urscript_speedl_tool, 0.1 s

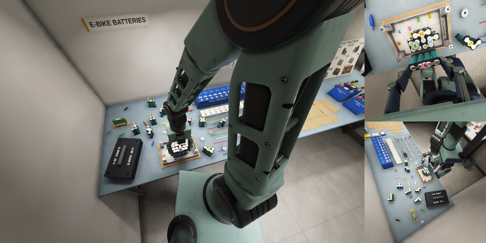R -8 599 230, 5 98 -17, 96 0 27, 81. Base. Camera 753, 0 83 56, 100 0 0

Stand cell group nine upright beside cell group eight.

speedl(in_tool([0.010, -0.001, 0.052, 0.00, 0.00, 0.00]), a=5)
rq_move(125)
set_base([0.000, 0.000, 0.00])
